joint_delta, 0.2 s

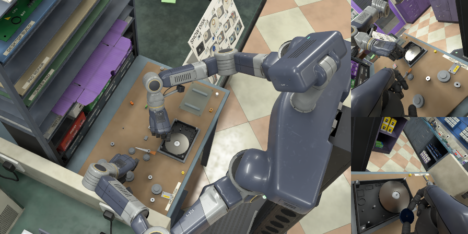R joints 12 54 -68 62 85 -88 -89, 437 15 932, 1 0 -100, -66 75 -1, 17, tips 17 21 107, 18 62 109, 6 44 65, -10 43 57, -22 42 52. L joints 56 78 -99 72 119 -76 -91, 469 247 984, 0 0 -100, 18 98 0, 21, tips 17 -21 107, 17 -72 108, 6 -44 74, -10 -41 66, -22 -39 59. Torso joints 693. Base. Camera 129 654 2359, 18 -45 -88, -91 -42 3

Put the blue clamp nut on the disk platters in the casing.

R488489468544506449441485t500502498i501494497m500500500r500500500l501500500 L500501500500500500500501t500499500i500500500m500500500r500500500l500500500 T499 B500500500
